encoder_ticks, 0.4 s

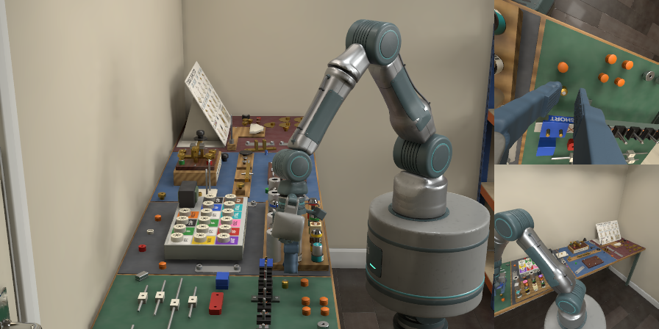R joints -33 29 111 18 32 27, 462 331 822, 4 22 -97, 15 96 23, 26. Torso joints 63. Base. Camera 744 1912 1626, -11 -94 -32, -99 12 -1
1672,2374,3313,2254,2415,2358,26,63,0,0,2048

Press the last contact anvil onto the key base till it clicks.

1679,2373,3315,2264,2414,2344,26,63,0,0,2048
